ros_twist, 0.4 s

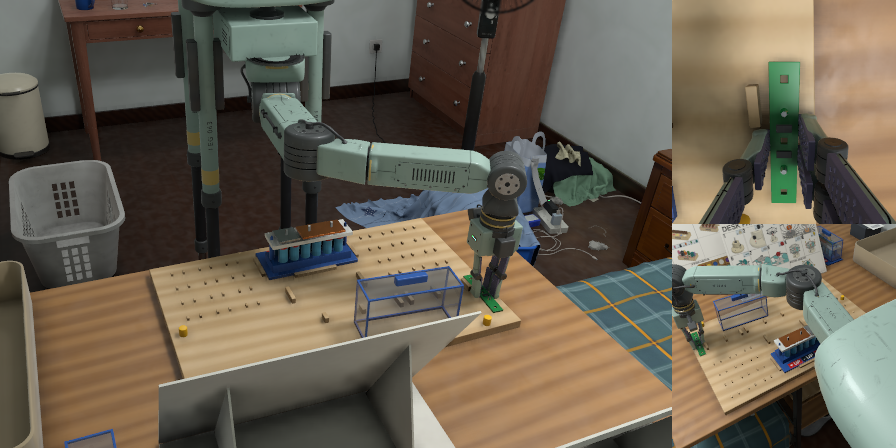R 785 266 36, 0 0 -100, 1 100 0, 22. Base. Camera 1686 -408 833, -79 31 -53, 34 94 4

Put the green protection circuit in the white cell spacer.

twist: {linear: {x: 0.000, y: -0.002, z: 0.020}, angular: {x: 0.00, y: 0.00, z: 0.00}}
gripper: {position: 0.013}
cmd_vel: {linear: {x: 0.000, y: 0.000}, angular: {z: 0.000}}
